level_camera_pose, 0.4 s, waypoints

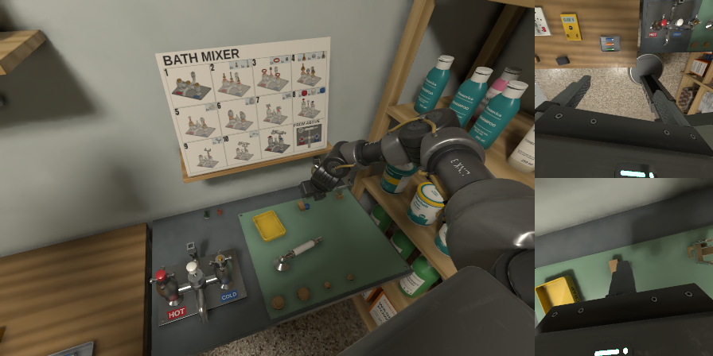R 156 697 642, -13 90 42, 95 0 30, 0. L -401 230 104, 0 100 0, 100 0 7, 110. Base. Head -27 43. Camera 762, 0 69 73, 100 0 0
R539674410487590542595500530000 L400558276500600500600500507110 B500500500 E500500

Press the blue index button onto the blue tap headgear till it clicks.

R538683416487590542595500530000 E501500
